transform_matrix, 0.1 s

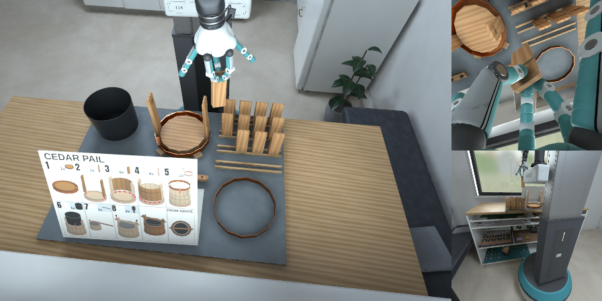R 581 120 1207, 0 10 -100, 97 23 2, 8, tips 0 -12 147, 100 -32 140, 6 10 147, -7 10 146, -99 -32 140. Base. Camera 1164 150 1704, -56 -1 -83, -3 100 2
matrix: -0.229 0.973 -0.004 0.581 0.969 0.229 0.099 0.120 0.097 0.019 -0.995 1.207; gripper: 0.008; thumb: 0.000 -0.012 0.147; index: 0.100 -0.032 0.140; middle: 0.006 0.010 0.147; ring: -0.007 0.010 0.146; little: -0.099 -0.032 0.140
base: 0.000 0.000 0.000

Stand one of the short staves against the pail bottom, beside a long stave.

matrix: -0.495 0.868 -0.033 0.579 0.865 0.496 0.073 0.082 0.080 0.008 -0.997 1.247; gripper: 0.000; thumb: 0.000 0.002 0.139; middle: 0.000 -0.001 0.139; ring: 0.000 0.001 0.140; little: -0.099 -0.032 0.141
